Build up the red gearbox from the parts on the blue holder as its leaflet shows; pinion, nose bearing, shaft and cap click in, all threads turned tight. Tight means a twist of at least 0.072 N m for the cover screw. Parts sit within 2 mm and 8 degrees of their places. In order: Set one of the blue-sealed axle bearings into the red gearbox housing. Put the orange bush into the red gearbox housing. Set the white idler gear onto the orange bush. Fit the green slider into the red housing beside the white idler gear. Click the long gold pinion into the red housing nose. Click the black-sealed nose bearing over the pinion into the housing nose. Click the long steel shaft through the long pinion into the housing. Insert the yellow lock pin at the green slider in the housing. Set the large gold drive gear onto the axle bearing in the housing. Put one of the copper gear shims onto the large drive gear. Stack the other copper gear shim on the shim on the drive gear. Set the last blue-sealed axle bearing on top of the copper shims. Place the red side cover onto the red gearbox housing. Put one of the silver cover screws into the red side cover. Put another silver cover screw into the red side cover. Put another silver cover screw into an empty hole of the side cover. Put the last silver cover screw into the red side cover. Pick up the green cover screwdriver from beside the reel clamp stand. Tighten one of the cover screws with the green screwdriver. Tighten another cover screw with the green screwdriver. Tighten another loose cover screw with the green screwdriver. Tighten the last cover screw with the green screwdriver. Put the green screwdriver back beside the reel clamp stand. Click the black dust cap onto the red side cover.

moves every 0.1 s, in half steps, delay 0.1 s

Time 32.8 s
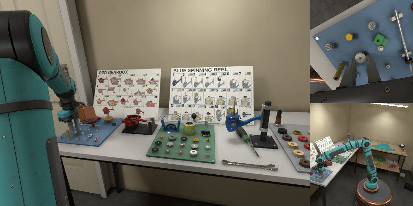C519 R393605456500600500547500589020

hold
R501474498
R508452499500504500500
R538438507500510500500
R575442515500518500500
R610454525500522500500
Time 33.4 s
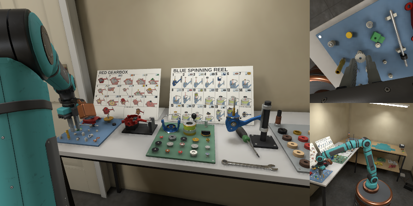C519 R394600457500600500548500588020

R631466531500522500500
R642474532500520500500
R645478532500520500500
R647480533501522498500
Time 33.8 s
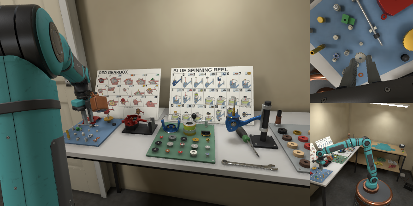C519 R413594461500600500558500582020

R647480533501524498500
R648480534501522498500
R648482534501522498500
R645486532501520498500
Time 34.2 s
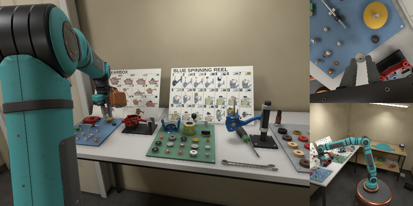C519 R436591467500600500567500574020

R636494530500520500500
R606510524500520500500
R572524515500518500500
R538524507501512498500
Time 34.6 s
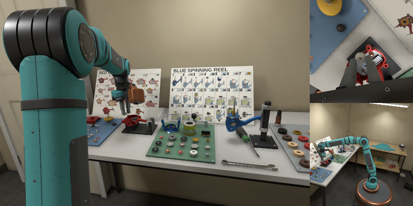C519 R457590472499600500575501566020

hold
hold
hold
hold
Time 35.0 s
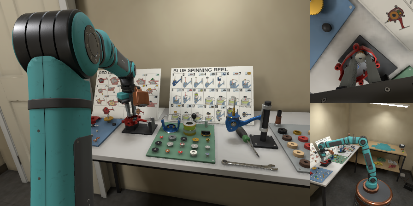C519 R462593473500600500578500562020

hold
R503502500
R503506500
R503510500
R501510498
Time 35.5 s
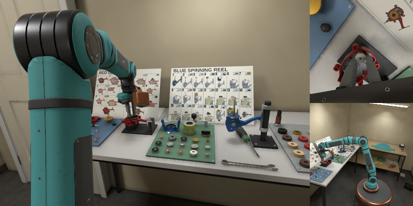C519 R462594473500600500579500562020

R501508498
R501506498
R501504498
hold
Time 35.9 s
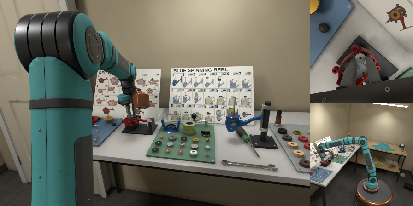C519 R462596473500600500579500562020

hold
R500496497
R500494497
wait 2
R501498498
R501502498
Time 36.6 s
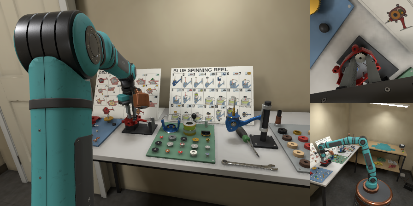C519 R462596473500600500579500562020

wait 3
R502496497
R502494497
hold
hold
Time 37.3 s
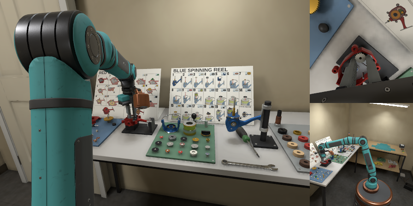C519 R462596473500600500579500562020

R501498498
R501502498
hold
hold
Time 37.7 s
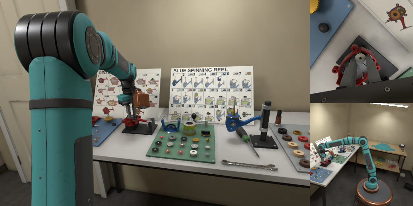C519 R462596473500600500579500562020

hold
R500496497
R498494499
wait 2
R501498498
R501502498
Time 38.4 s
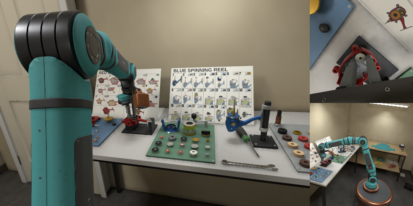C519 R462596473500600500579500562020

hold
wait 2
R501496498
R502492497
hold
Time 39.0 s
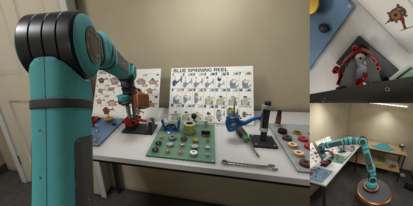C519 R462596473500600500579500562020

R501494496
R501500496
R500504497
hold
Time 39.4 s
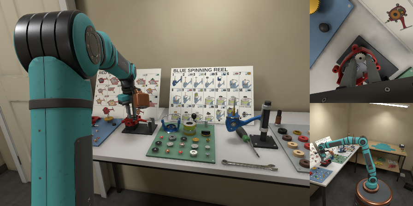C519 R462596473500600500579500562020

R501500498
hold
hold
R501498498
R500500500
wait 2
